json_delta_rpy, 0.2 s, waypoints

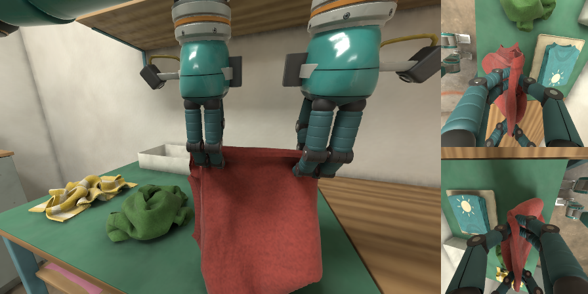R 418 -29 213, 25 2 -97, -96 -9 -25, 0, tips 0 -8 144, 12 8 147, -12 9 147. L 406 105 215, 25 3 -97, 96 9 25, 3, tips 0 11 145, 12 -9 147, -12 -9 147. Base. Head 18 14. Camera 197 28 285, 92 29 -25, 30 -95 0

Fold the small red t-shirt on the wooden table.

{"right": {"position": {"x": -3.9, "y": 3.1, "z": 2.6}, "rotation": {"roll": -0.2, "pitch": 0.7, "yaw": 0.0}, "thumb": {"thumb_x": 0.0, "thumb_y": 23.8, "thumb_z": -14.2}, "index": {"index_x": 0.0, "index_y": -23.1, "index_z": -12.0}, "middle": {"middle_x": 0.0, "middle_y": -20.5, "middle_z": -11.3}}, "left": {"position": {"x": -3.8, "y": 2.6, "z": 2.6}, "rotation": {"roll": -0.2, "pitch": 0.7, "yaw": 0.0}, "grip": 0.00, "thumb": {"thumb_x": 0.0, "thumb_y": -26.0, "thumb_z": -14.9}, "index": {"index_x": 0.0, "index_y": 22.6, "index_z": -11.9}, "middle": {"middle_x": 0.0, "middle_y": 23.4, "middle_z": -12.5}}, "base": {"forward": 0.1, "left": 0.2, "turn_left": 0.0}}
